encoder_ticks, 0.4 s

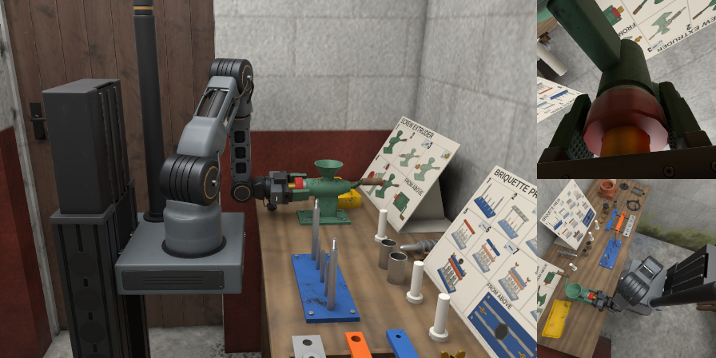R joints -68 40 136 -115 89 19, 357 274 907, 100 4 1, -4 92 38, 59. Torso joints 459. Base. Camera 213 -995 1366, 3 95 -32, 100 -3 1
1280,2506,3597,740,3059,2264,59,459,0,0,2048

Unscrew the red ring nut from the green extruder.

1279,2506,3601,743,3059,1628,49,459,0,0,2048
